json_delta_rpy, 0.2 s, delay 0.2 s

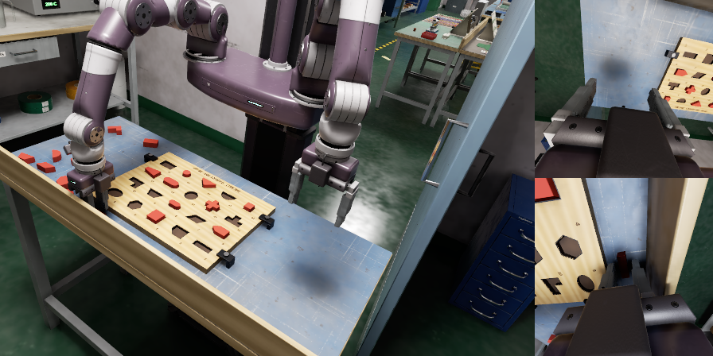R 518 -127 32, -1 -1 -100, 100 8 -1, 29. L 372 381 235, 1 0 -100, 0 -100 0, 94. Base. Camera 953 564 682, -74 -39 -55, -54 83 15

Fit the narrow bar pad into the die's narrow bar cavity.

{"right": {"position": {"x": -0.5, "y": -0.2, "z": -0.8}, "rotation": {"roll": 0.0, "pitch": -0.3, "yaw": 0.0}, "grip": 0.00}}
